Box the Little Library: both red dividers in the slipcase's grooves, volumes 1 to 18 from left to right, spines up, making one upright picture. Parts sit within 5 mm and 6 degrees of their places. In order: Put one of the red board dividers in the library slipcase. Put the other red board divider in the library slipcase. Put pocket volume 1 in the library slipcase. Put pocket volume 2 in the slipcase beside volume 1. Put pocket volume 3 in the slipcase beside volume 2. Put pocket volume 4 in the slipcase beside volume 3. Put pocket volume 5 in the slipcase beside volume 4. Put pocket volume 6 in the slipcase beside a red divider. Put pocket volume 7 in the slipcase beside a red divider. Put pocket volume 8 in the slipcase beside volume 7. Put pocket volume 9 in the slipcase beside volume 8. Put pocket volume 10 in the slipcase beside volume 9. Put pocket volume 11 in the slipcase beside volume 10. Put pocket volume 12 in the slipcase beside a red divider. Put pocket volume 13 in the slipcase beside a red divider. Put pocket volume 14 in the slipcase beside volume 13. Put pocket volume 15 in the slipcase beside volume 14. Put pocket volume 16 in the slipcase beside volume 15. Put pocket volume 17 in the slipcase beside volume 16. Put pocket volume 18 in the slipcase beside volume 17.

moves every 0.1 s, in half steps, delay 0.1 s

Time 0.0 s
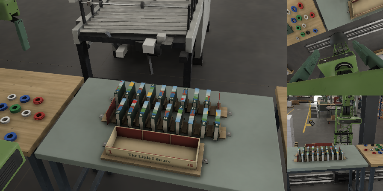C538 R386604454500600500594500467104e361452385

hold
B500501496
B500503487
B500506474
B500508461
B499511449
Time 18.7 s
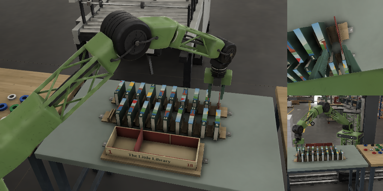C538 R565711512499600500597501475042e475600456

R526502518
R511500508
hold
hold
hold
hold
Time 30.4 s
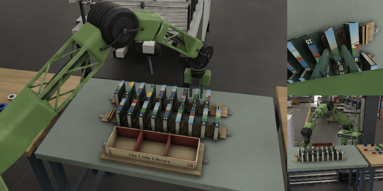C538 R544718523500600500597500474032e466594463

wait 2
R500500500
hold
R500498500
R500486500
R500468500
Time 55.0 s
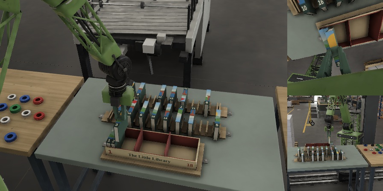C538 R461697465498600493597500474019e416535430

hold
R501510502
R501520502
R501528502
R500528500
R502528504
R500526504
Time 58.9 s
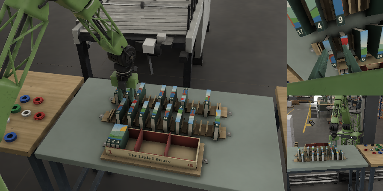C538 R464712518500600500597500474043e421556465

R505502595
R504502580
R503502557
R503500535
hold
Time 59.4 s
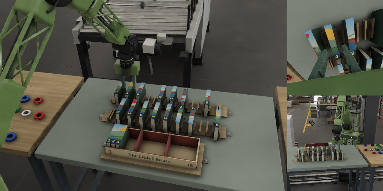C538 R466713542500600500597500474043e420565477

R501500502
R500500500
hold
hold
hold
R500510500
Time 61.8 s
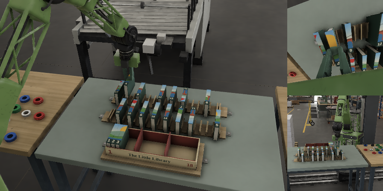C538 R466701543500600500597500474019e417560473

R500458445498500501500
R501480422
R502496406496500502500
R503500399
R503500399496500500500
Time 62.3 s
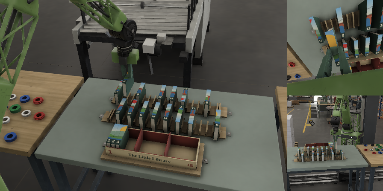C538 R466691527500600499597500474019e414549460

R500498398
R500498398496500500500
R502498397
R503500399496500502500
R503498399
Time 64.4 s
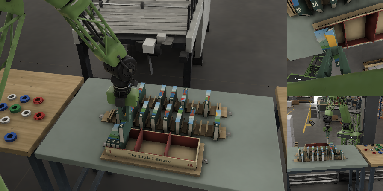C538 R466698464498600493597500474019e419537430

R500530500
R501528502
R501524506
R499526503504500498500
R496528497508500498500
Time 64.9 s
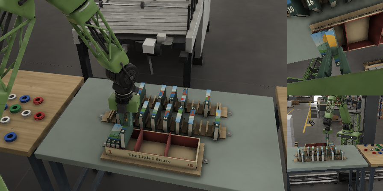C538 R466706464498600493597500474019e424541434

R495530496508500498500
R494534497506500499500
R495534498506500499500
R496528497
R498518501
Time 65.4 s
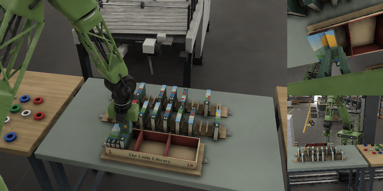C538 R465715464500600500597500474019e429545437

R499510503
R500504500
hold
hold
hold
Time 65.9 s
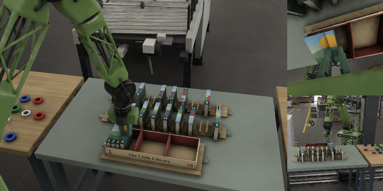C538 R465718464500600500597500474019e431547438

R500500500500500500510
R500498500500500500506
hold
hold
hold
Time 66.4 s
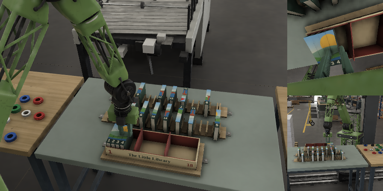C538 R465717464500600500597500474025e431547438

R500498500
R500486500
R503474501500500500518
R520472503
R543480509
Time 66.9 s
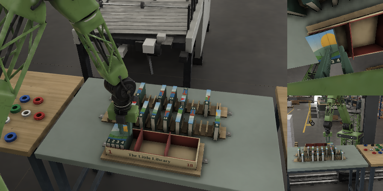C538 R465714464500600500597500474028e429545436

R571492514
R592500519
R602502520
R602502520
R602500520
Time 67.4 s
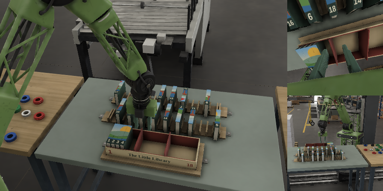C538 R486712468500600500597500474043e437549435

R602502520
R603502519
R604502521
R603502522
R602502520
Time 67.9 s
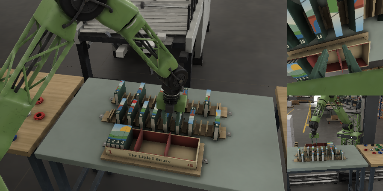C538 R515712473499600500597501474043e451560436

R602502520
R603502519
R604502521
R600504521
R587502519
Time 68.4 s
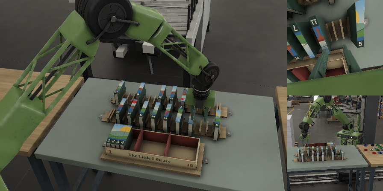C538 R543712478499600500597501474043e466574437

R574500515
R553500510
R531502506
R513500502
hold
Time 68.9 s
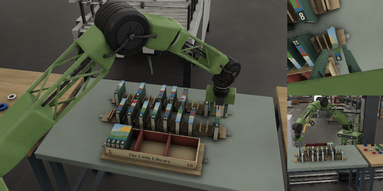C538 R561713482500600500597500474043e475586438

hold
hold
hold
R499512503
R499522503
R501524502
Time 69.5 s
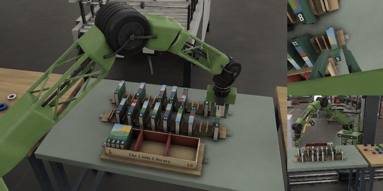C538 R561714482500600500597500474043e475586439

R501518502500500500467
R498512501
R498506501
R500500500
hold
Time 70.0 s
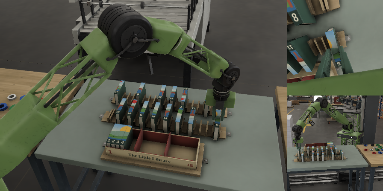C538 R561718482500600500597500474019e477589440

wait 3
R500498500
R500488500
R500470500
R500442500
R500418500
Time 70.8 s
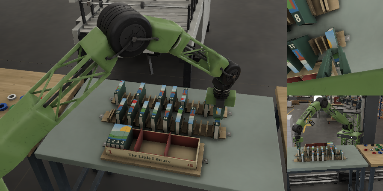C538 R562715482500600500597500474019e476587439

R497408499
R492412498
R469434494
R443460487498500501500
R420482482
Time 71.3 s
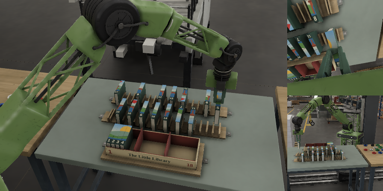C538 R558693481500600500597500474019e467575435

R406494478498500501500
R401498476496500502500
R400500479
R400500479496500502500
R399498477
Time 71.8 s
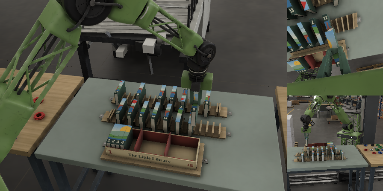C538 R533691476500600498597500474019e452559432

R399498477
R399498477496500502500
R402498478
R402500478
R399498477498500501500
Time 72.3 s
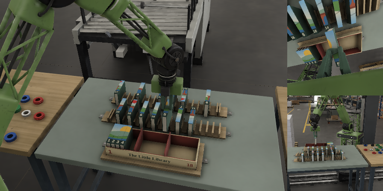C538 R508691471499600496597500474019e436546430

R400498479496500502500
R405498479
R409502478496500502500
R427512482
R451524490
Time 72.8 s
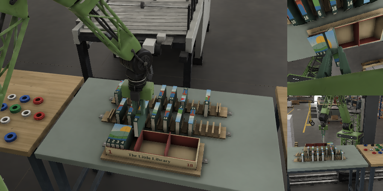C538 R478691464499600494597499474019e421537427

R475526495
R490520498
R497512499
hold
R500500500
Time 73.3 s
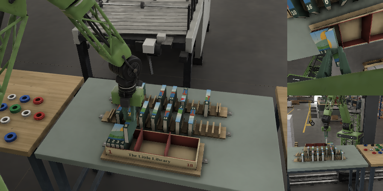C538 R470697463498600493597500474019e420537429

hold
hold
hold
R502508499
R501518497
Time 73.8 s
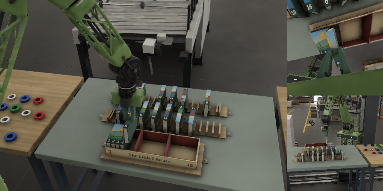C538 R470697463499600493597500474019e421537429

R502528499
R501530502
R502528504
R500524504
R498526501504500498500
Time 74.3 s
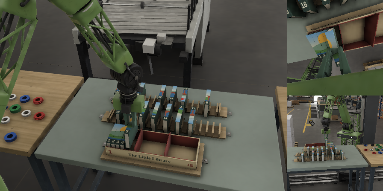C538 R471704463498600493597500474019e425541433

R496528497508500498500
R495530496508500498500
R494534497506500499500
R493534499504500500500
R497528499
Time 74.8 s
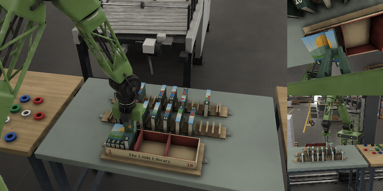C538 R469714463500600499597500474019e430545435

R498518501502500499500
R498510501
R497504499
hold
hold
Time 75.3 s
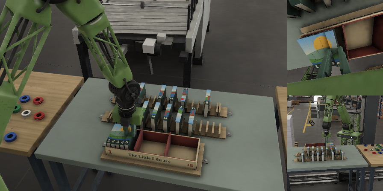C538 R469718462501600500597499474019e433547437

hold
R498498501500500500510
R498498501500500500506
hold
R500500500
hold
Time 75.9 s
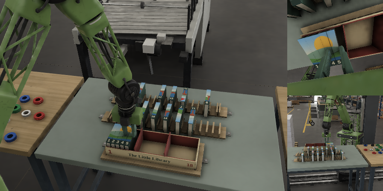C538 R469717463501600500597499474025e433547437

R500496500
R500486500
R502474504500500500518
R508474523
R516482546
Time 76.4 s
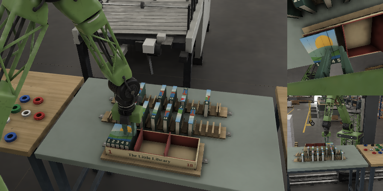C538 R469714463501600500597499474026e431545435

R525494573
R531500592
R535504604
R534504602
R530502590
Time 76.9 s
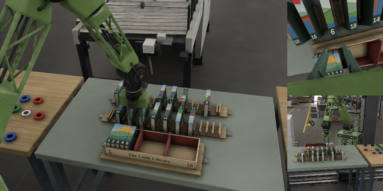C538 R477712484500600500597500474043e431550445

R525502577
R518502554
R511502533
R505500513
hold
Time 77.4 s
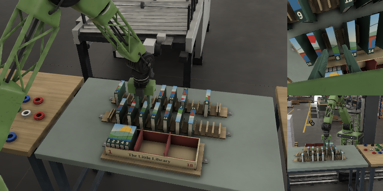C538 R483713502500600500597500474043e432557455

hold
hold
R500500500
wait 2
R500510500
R501522502
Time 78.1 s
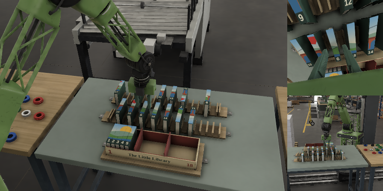C538 R483713502501600500597499474043e433557455

R499524503
R499518503500500500467
R500510500
R502506499
R500502500
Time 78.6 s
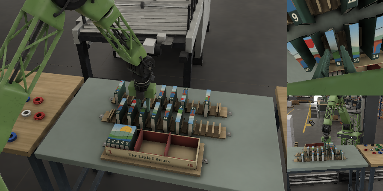C538 R483718503501600500597500474024e435560457

hold
hold
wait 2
R500498500
R500486500
R500466500
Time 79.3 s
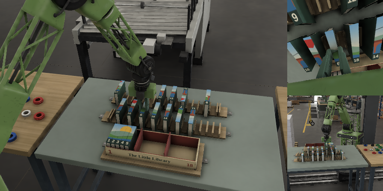C538 R483718503501600500597500474019e435560457

R500436500
R499412498
R499404494
R499412485
R493442458498500501500
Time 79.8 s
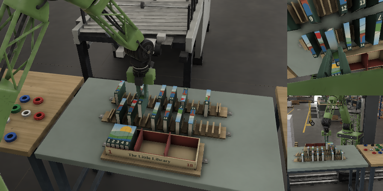C538 R483697502501600500597499474019e427550449

R486470428496500502500
R482488407495500503500
R480496395494500501500
R481500392494500501500
R481502397495500503500
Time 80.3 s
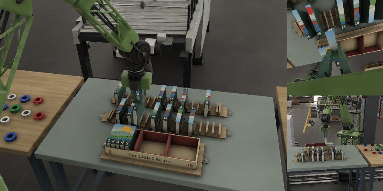C538 R478691479500600497597500474019e421540436

R484510415495500503500
R489522438
R494528467496500500500
R498524488
R499514498
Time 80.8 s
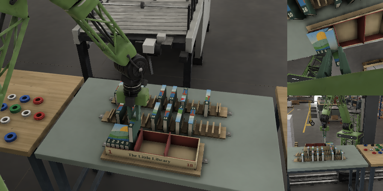C538 R475696461498600493597500474019e422537427

R500504500
hold
hold
hold
R500502500502500499500
R502506499
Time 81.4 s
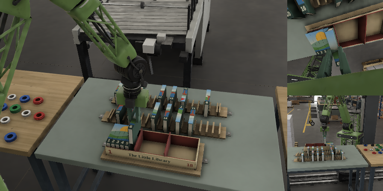C538 R475697461498600493597500474019e423538428

R502506499
R501506502
R496504502
R494504501
R496508500
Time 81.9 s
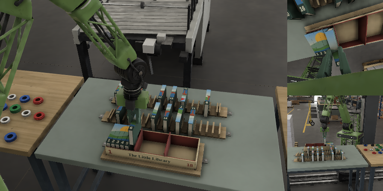C538 R475699461499600494597500474019e424539429

R498512501
R500518500
R500520500
R501522502
R500524504503500501500
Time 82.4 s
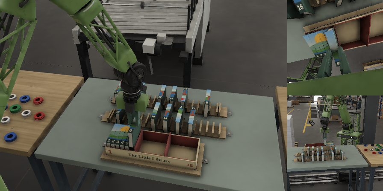C538 R475703462499600494597499474019e426541431

R501526502504500500500
R500528496506500499500
R500532496508500498500
R500534496508500498500
R501534497
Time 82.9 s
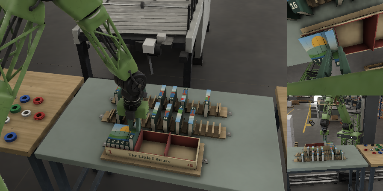C538 R475711461500600498597500474019e431544433

R501528497502500499500
R500520500
R500510500
hold
hold
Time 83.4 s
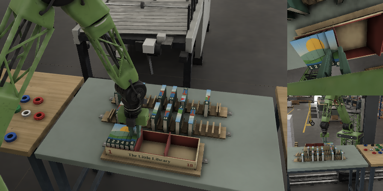C538 R475718461500600500597500474019e436548435

R500500500
hold
R500500500500500500510
R500498500500500500506
R500496500
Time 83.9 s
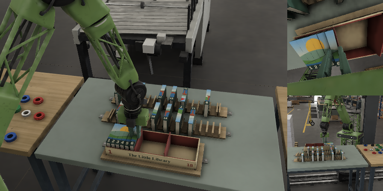C538 R475718461500600500597500474022e436548435

hold
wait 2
R500498500
R500486500
R504474503500504500518
R518474513500522500500
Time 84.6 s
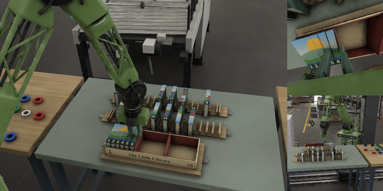C538 R475716461500600500597500474025e435547434

R536484524500544500500
R543494529500562500500
R543498529500574500500
R542500527500576500500
R539500527500576500500
